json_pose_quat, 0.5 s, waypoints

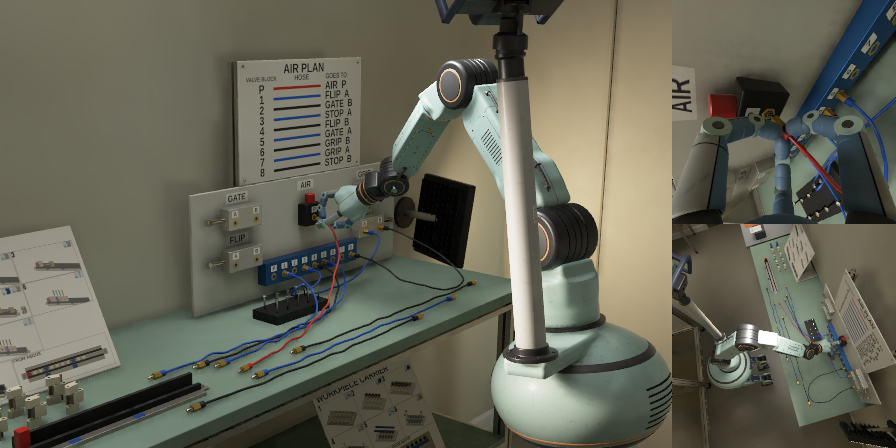R 676 -118 177, 83 11 -55, -56 14 -82, 8, tips 0 -11 129, 12 4 132, -11 4 132. Base. Camera -790 1548 659, 63 -74 -21, -76 -65 1
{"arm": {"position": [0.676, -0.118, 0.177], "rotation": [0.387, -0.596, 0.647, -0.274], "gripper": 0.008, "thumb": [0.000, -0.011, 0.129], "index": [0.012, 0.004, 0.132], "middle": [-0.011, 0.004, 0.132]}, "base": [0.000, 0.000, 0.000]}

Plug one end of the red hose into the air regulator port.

{"arm": {"position": [0.681, -0.120, 0.185], "rotation": [0.388, -0.596, 0.647, -0.275], "gripper": 0.000, "thumb": [0.000, -0.009, 0.127], "index": [0.000, -0.001, 0.123], "middle": [0.002, 0.000, 0.122]}}
